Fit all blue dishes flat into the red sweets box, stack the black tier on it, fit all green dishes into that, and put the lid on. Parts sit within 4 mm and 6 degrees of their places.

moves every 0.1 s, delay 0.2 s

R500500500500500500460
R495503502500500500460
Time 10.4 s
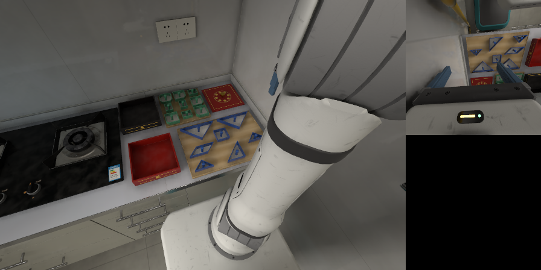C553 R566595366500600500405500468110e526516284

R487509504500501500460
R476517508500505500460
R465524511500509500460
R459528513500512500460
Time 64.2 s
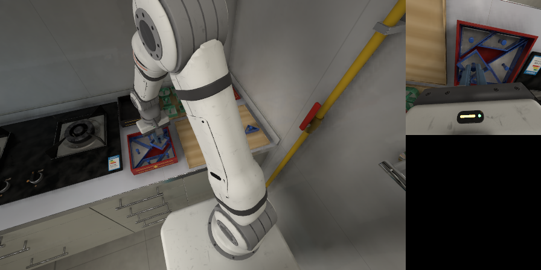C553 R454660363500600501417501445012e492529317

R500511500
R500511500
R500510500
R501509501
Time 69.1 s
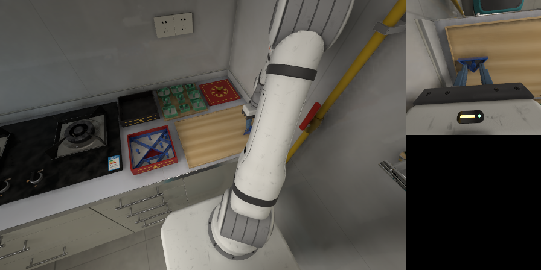C553 R555665386500600500405499468029e539532332

hold
R500500500500500499479
hold
hold
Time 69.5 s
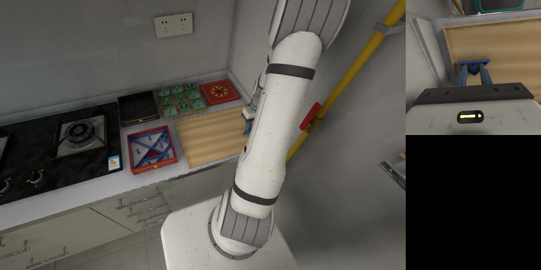C553 R555668386500600500405499468029e539533334

hold
hold
hold
R500498500
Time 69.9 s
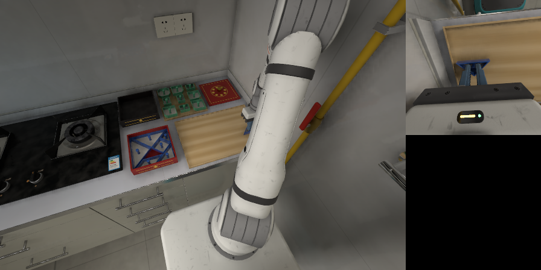C553 R555669386500600500405500468012e539533334

R499489500500500500495
R497479499
R485472494
R470471490
R457479487
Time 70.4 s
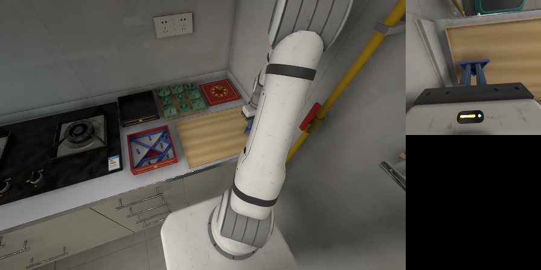C553 R555666386500600500405500468011e538531330

R451490485500500501500
R449497485
R448499484
R448500484
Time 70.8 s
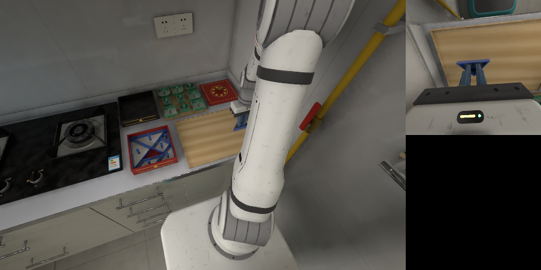C553 R541656382501600500405501468011e529525321

R448501484
R448501484
R448500485
R448500484
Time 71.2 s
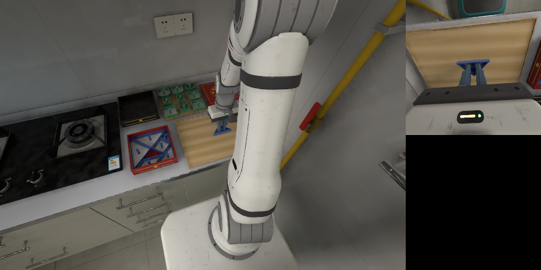C553 R519655375501600500405501468011e520523316

R448500484
R447500484
R447500485
R448501485
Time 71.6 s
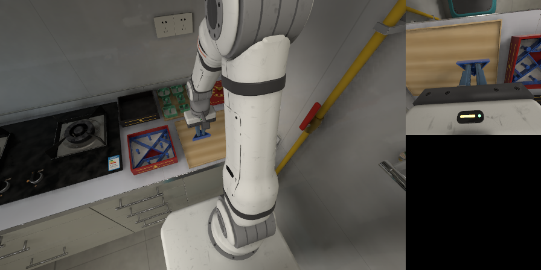C553 R497655368501600500405501468011e512522313

R448501484
R447500484
R447500485
R450501486
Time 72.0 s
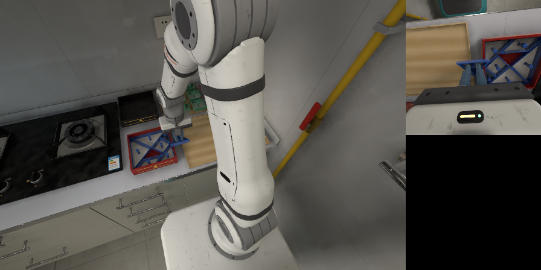C553 R472655361501600500405501468011e503523311

R455502487
R467504490
R480505495
R491505498
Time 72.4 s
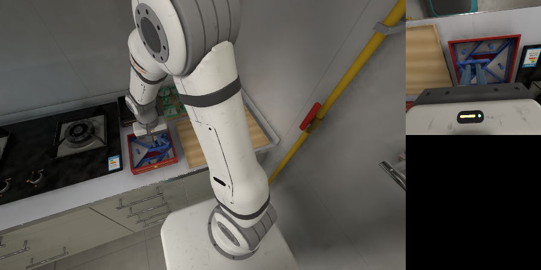C553 R451656354501600500405501468011e493526310

R497504500
hold
R501501500
hold
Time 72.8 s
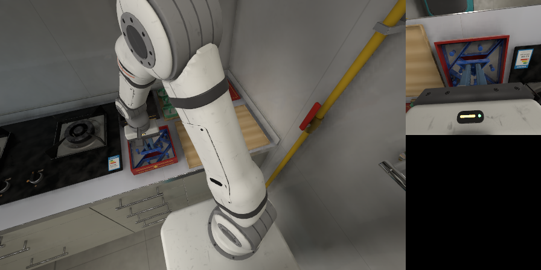C553 R446658353500600500405500468011e490527311

R500500500
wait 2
R500502500
R500504501
R500507501
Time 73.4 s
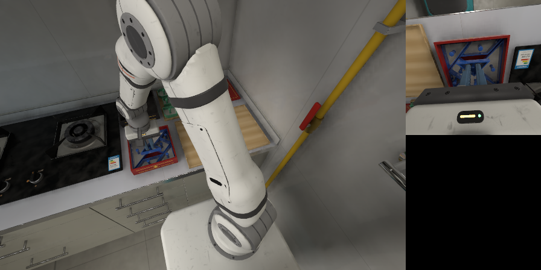C553 R446658353500600500405500468011e489527311

R500509500
R500510500
R500511500
R500511500
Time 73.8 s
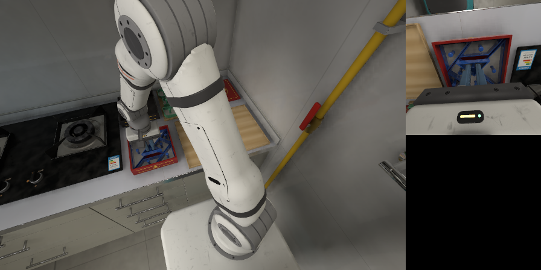C553 R446660353500600500405500468011e488529313

R500511500
R500510500
R501509500
R500507501
